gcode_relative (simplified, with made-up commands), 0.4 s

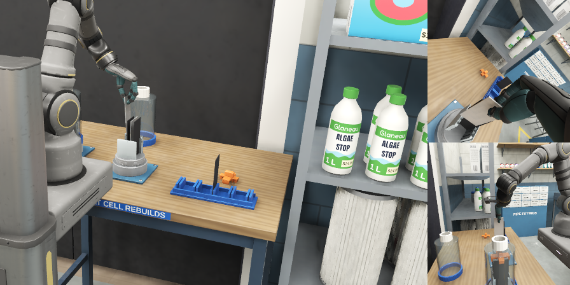R 425 -31 233, 1 -7 -100, 0 -100 7, 0, tips 13 32 105, 18 41 105, 4 43 105. Base. Camera -861 -577 657, 91 19 -37, 24 -97 8

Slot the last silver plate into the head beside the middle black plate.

G91 G1 X-2.1 Y-0.3 Z0.0
